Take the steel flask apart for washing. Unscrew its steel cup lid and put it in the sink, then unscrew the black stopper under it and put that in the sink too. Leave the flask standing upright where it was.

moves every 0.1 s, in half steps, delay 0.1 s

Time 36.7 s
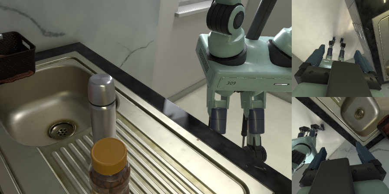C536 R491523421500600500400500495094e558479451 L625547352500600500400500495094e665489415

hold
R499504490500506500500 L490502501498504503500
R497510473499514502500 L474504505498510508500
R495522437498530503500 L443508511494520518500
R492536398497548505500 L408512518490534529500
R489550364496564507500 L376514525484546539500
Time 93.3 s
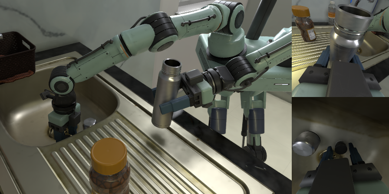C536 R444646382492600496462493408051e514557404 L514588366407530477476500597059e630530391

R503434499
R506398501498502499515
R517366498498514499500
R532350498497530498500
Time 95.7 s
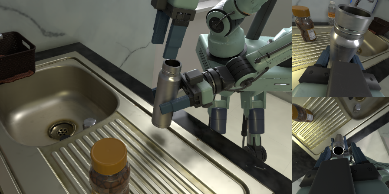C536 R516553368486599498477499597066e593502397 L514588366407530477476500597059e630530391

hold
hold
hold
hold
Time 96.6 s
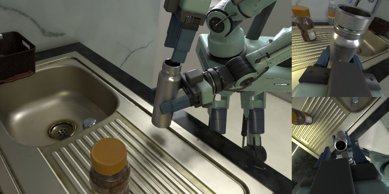C536 R520556367485599498490500599066e598505396 L514588366407530477476500597059e630530391

R502540501
R499524502500500500500
hold
hold
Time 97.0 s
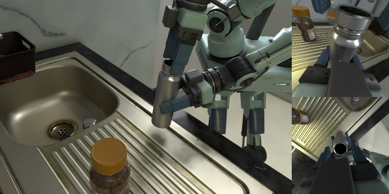C536 R520563367486599499489499599066e599507395 L513588366407530477476500597059e630530391

hold
hold
R502500501500500500460
R502500501500500500460
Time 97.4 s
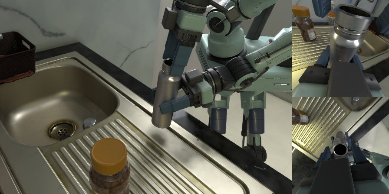C536 R520563367485599499489500599066e599507395 L513588366407530477476500597059e630530391

R500500500500500500460
R500500500500500500490
R500500500500500500490
R500500500500500500490
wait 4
L500498500500500500535
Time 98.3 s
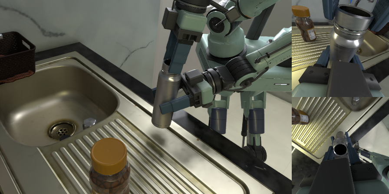C536 R520563367485599499489500599044e599507395 L514588366407530477476500597059e630530391

hold
hold
hold
L508500502
L519496504
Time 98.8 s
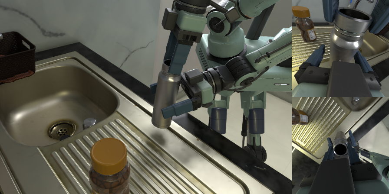C536 R520564367486599499489500599044e599507395 L513588366407530477476500597094e630530391

R488498497 L541488510
R466498491 L567478516
R435498481500498500500e436506479 L589472522
R403496469500494500500e402510470 L601468525
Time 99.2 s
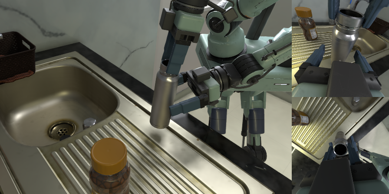C536 R518564367486599499489500599044e597507394 L520586367407530477476500597094e634527391

R382496452501486498500 L595470523
R371496436502476497500 L579476519
R370496424503468495500 L555482513
R373498419502464492500
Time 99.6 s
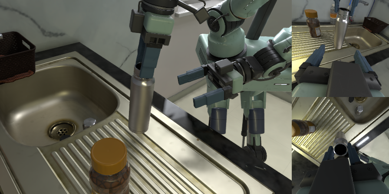C536 R501563359487599499482498598044e581509390 L533582370407530477476500597094e645518391

R387504425502464492500
R409514438501470494500
R436524455499476497500
R464528474
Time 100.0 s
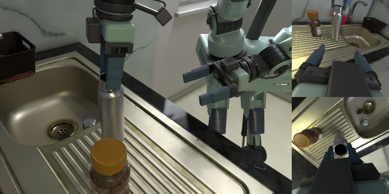C536 R485565349491600499465498594044e555517388 L536581371407530477476500597094e648516391

R484524488
hold
hold
hold
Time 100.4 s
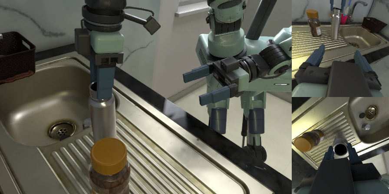C536 R482568346492600498461498592044e548521389 L536581371407530477476500597094e648516391

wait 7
R500504500
R500508500
R501514498
R503516499e505510491
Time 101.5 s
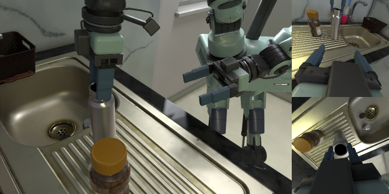C536 R481569346492600498461498592044e548521388 L536581371407530477476500597094e648516391

R502516501e505512491
R502518501e505512491
R500500500e496498502
hold
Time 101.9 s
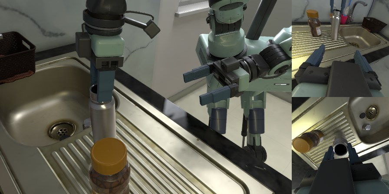C536 R482570346491600498461499592044e549522388 L536581371407530477476500597094e648516391

hold
hold
hold
hold
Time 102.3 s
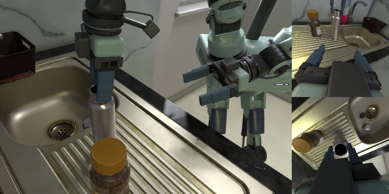C536 R482570346491600498461498592044e549522388 L536581371407530477476500597094e648516391

R500500500501500498540
R500500500501500498540
R500500500501500498538
hold
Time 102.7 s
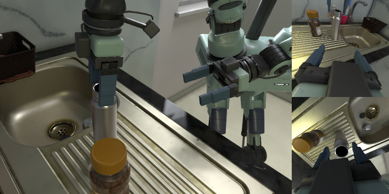C536 R482570346492600498461498592084e548522388 L536581371407530477476500597094e648516391

hold
hold
R503494499
R503484499
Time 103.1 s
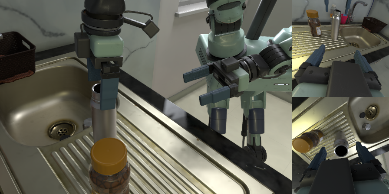C536 R482570346492600499461498592094e548522388 L536581371407530477476500597094e648516391

R504462500
R504436500
R505416503
R506404501
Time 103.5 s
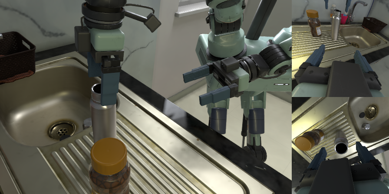C536 R482566346492600498461498592094e547521389 L536581371407530477476500597094e648516391

R506408501
R504426500
R503450502
R502472501
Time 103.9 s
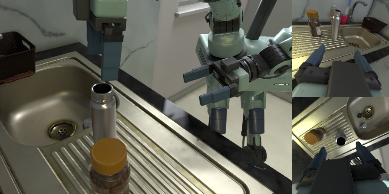C536 R483552346492600498461498592094e540519394 L536581371407530477476500597094e648516391

R502488501
hold
hold
hold
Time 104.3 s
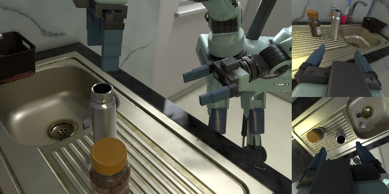C536 R483549346492600499461498592094e536520396 L536581371407530477476500597094e648516391

hold
hold
R500502500
hold
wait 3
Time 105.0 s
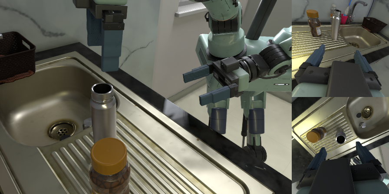C536 R483549346492600499461498592094e536520396 L536581371407530477476500597094e648516391

hold
hold
hold
hold
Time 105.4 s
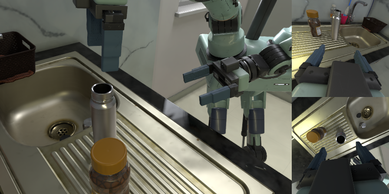C536 R483549346492600499461498592094e536520396 L536581371407530477476500597094e648516391

hold
hold
hold
hold
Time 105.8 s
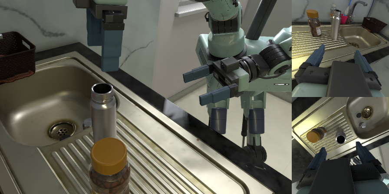C536 R483549346492600499461498592094e536520396 L536581371407530477476500597094e648516391

done
